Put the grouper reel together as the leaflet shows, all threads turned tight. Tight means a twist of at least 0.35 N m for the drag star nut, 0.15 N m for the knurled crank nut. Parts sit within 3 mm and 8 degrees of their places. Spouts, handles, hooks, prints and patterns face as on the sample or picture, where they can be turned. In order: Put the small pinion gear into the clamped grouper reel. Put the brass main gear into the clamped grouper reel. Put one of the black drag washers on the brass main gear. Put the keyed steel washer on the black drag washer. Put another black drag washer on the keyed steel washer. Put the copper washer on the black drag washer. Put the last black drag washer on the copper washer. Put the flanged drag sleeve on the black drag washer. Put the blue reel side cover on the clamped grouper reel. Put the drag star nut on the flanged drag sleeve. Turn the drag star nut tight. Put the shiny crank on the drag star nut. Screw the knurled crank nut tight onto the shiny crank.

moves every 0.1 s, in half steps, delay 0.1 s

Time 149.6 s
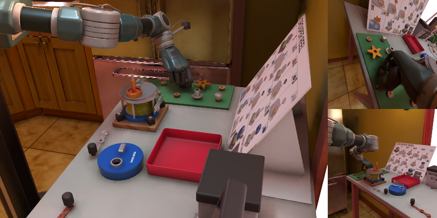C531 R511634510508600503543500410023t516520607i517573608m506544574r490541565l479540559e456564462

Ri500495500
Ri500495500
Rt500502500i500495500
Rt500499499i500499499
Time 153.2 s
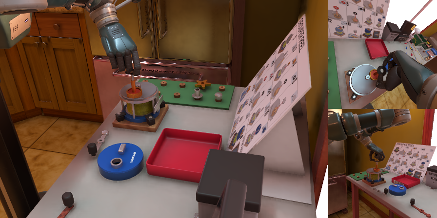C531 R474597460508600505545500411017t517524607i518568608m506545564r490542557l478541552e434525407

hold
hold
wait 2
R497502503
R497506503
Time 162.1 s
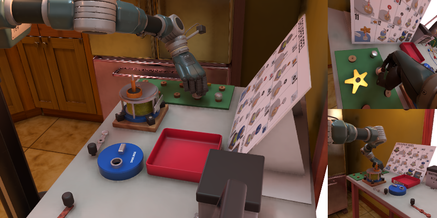C531 R521631488508600503543499410006t518530607i518559609m506544574r490540566l479539559e457550451

Rt500503497i501496497m500500498r500500498l500500499
Rt501506496i501494495m500500497r500500497l501500497
Ri501494496m500500497
Rt500506497i501492496m500500497r500500497
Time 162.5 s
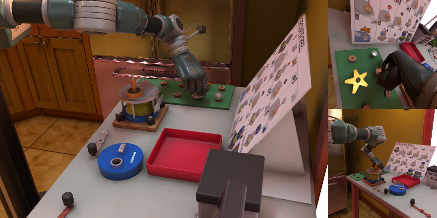C531 R521631488508600503543499410005t518531606i518560608m506544572r490540563l479539557e457550451

Rm500500497r500500497l501500498
Rm500500497l500500498
Rm500500497r500500497l500500498
Rm500500497l500500498
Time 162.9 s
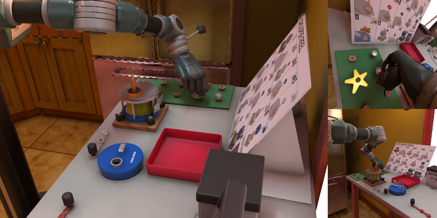C531 R521631488508600503543499410005t518531607i518560608m507544568r491540560l479539555e457550451

R498496502m500500497r500501497l500501498
R498490502
R494480501m500500497l500501498
R490468498t499505497m500501498r499501499
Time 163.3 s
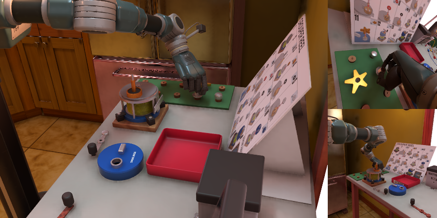C531 R521629488508600503543499410005t518531607i518560608m507544565r491541557l479540552e457549450

R478458489
R463448480
R447440472m500501499r500501499l500501499e485446446
R432434463500498502500e479444436
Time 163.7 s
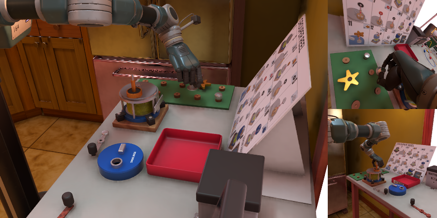C531 R514619484508600503543499410006t518532607i518560608m506545563r490542557l478541551e456541441

R423432457
R419434456
R418436456500500500500
R416438455
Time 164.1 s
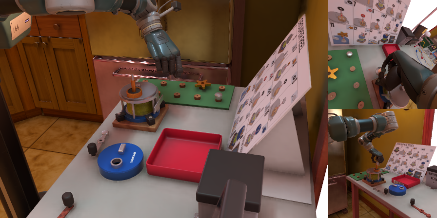C531 R497605474508600504544499410006t518532607i518560608m506545562r490542556l478541551e448530426

R418442456
R421448456500498502500
R429458460
R438470466
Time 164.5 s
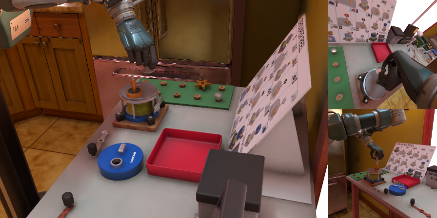C531 R481594465508600504545500411006t518532607i518560608m506545562r490542556l478541551e438523412

R452484475
R468498485
R481506494
R492508498
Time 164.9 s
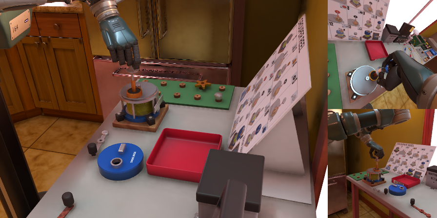C531 R474593461508600504545500411006t518532607i518560608m506545562r490542556l478541551e434523407

R498506502
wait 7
R497498503
hold
hold
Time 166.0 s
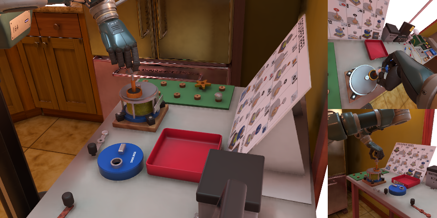C531 R474594461508600504545500411006t518532607i518560608m506545562r490542556l478541551e434523407

R497500503
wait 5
R500500502
R500506502
R500510502
R499510504
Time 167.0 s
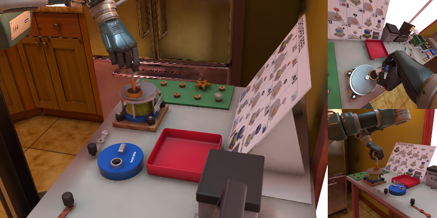C531 R474595461508600504545500411006t518532607i518560608m506545562r490542556l478541551e434524407

R499510504
R497510503
R498510502
R498508502
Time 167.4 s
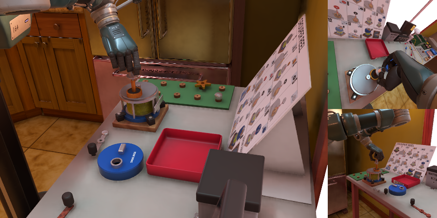C531 R474597461508600504545500411006t518532607i518560608m506545562r490542556l478541551e435525408

R498508502
R497506503
R499506504
R500504502
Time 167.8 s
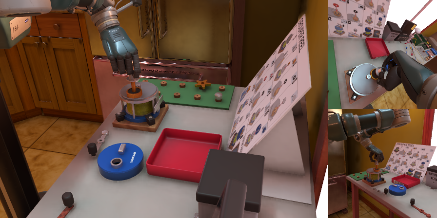C531 R474599461508600504545500411006t518532607i518560608m506545562r490542556l478541551e435526408

R498504502
R498506502
R497508503
R497508503e500500498
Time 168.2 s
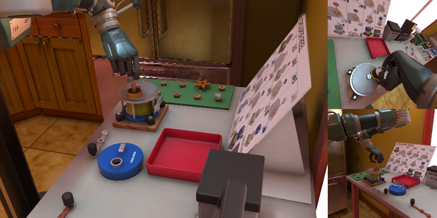C531 R474600461508600504545500411006t518532607i518560608m506545562r490542556l478541551e436527408

R498508502e500498500
R500510502
R500510502
R498510502
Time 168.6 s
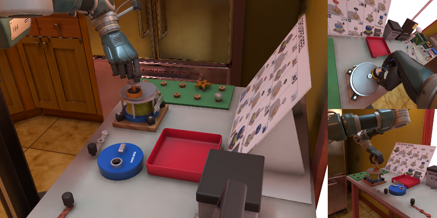C531 R474603461508600504545500411006t518532607i518560608m506545562r490542556l478541551e436527409

R497510503
R497510503
R500510502
R500510502
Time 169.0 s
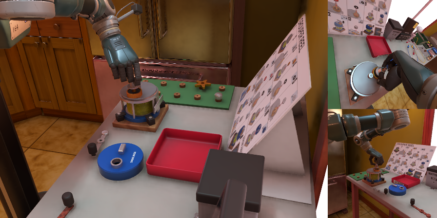C531 R474605461508600504545500411006t518532607i518560608m506545562r490542556l478541551e437529409

R497510503t499504498i502490495r500501500
R497508503
R500506502
R500504502
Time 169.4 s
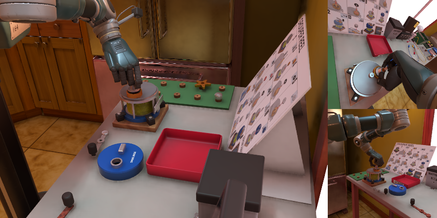C531 R474607461508600504545500411006t517531607i518560608m506545562r490543556l478541551e437530409

R497502503
R497502503
hold
hold
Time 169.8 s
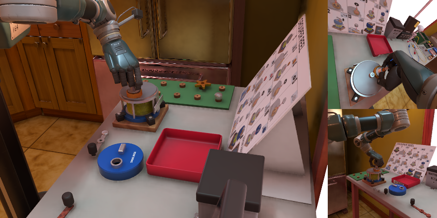C531 R474608461508600504545500411006t517531607i518560608m506545562r490543556l478541551e438530409

hold
Rt500502499i501495498
R498496502t500500499i500499500
R498492502t500499500i500501500
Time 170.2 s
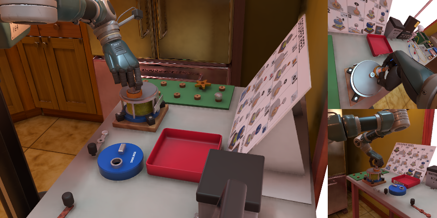C531 R474608461508600504545500411006t517531607i518560609m506545562r490543556l478541551e438530409

R498486502t500498500i500502500
R497476495t500497500i500502499
R497464487500500502500t500497500i500503499
R495452476499500506500t500492501i499509499m500499504r500498503l500499503
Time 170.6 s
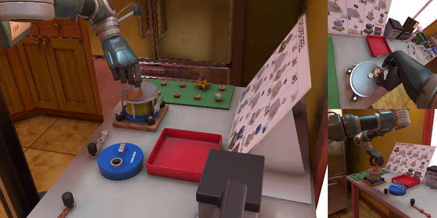C531 R474603459507600504545500411011t517528607i518563608m506545562r490543556l478541551e435528407

R494446470496502509500t500493500i499509500m500499506r500497504
R495446468494502509500i499507500r500498506l501498506
R495452468496500507500m500500506l501499503
R493464474497500505500m500500505
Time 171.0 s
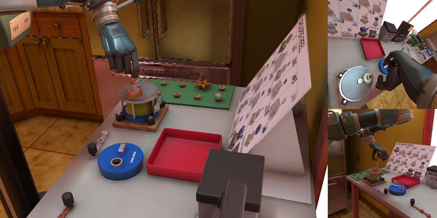C531 R472592452501600501544501410022t517521607i517572608m506544569r490540562l479539556e429523402

R496476483m500499505r500500502l500500502
R497488495r500500502
Rr500500502
Rr500500502l500500502
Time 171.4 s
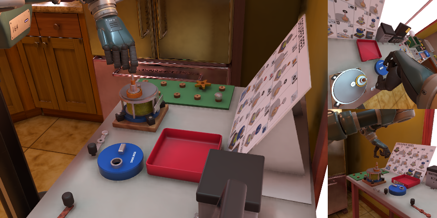C531 R472589450500600500544500410021t517521607i517572608m506543574r490540564l478539558e426522401

Rr500500502
hold
Rt500497504i499507503m499501505r500500502
Rt500482513i499526507m498512524r499501515l501499506
Rt500464512i502545503m497546540r497523541l499505528
Rt498451498i504545496m498577530r496564545l495539545
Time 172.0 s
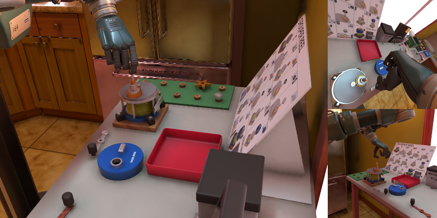C531 R472589450500600500544500410042t517511616i516589614m505548589r490540575l479538563e426522401

Rt497460487i505529493m499575509r497588521l489578524
Rt497477487i503515494m501546493r500568498l491576500
Rt500493493m501517493l499549479
Rt501498498r501509494l501517485
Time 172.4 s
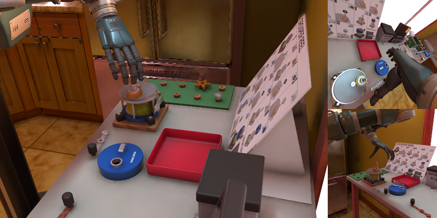C531 R472589450500600500544500410096t514465608i521628608m504628609r487626608l469615594e426522401

R498498502t501502502i500498502m500498503r500498502l503496504
R500492502t500508507i500492507m500492508r500491508l503495505
R498488500t500512509i500488510m500488510r500490509l502495505
R497492487t500505504i500498501m500499500r500496504l500501499
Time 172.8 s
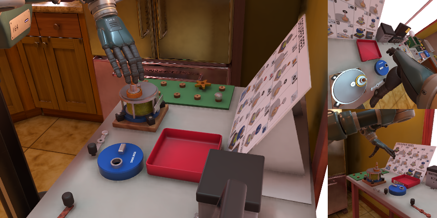C531 R472588450500600500544500410096t515469612i521625612m504625613r487624610l472617593e426521400

R492504472t500498498i500498501m500498501r500499501l500499501
R489524457t500499499i500497502m500497502r500498502
R487544446i500496503m500495504r500497502e459522463
R488558440i500496503e457530462
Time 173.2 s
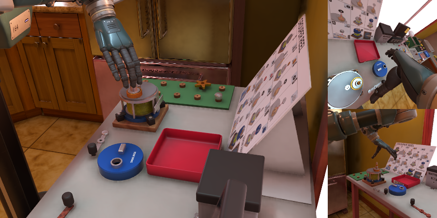C531 R471591442500600500544500410096t515471613i521620615m504620617r487620614l472615594e419524394

R489562438t500502501
R486566440t500503502i501500500
R486568440i500498501m500498501
R487572444i501500500m500499500
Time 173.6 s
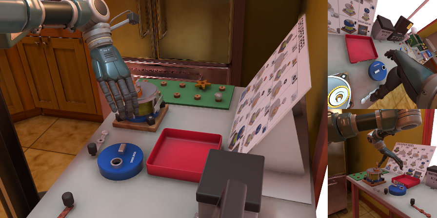C531 R468605429500600501544501410096t515475615i521617617m504618618r487618615l472615594e410533387

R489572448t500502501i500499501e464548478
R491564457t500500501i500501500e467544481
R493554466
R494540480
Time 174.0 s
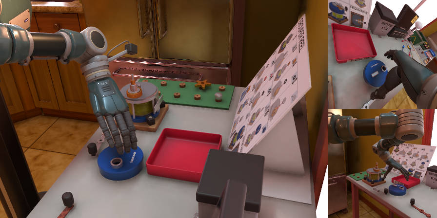C531 R466619418500600501544501410096t515476617i521617618m504617618r487618615l472615594e404541383

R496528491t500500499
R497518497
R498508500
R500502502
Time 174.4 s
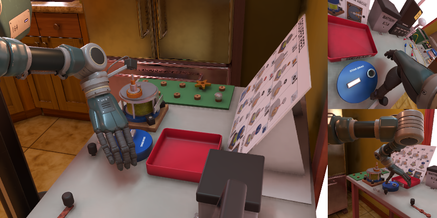C531 R466625416500600500544500410096t515476616i521618617m504617618r487618615l472615594e404542383

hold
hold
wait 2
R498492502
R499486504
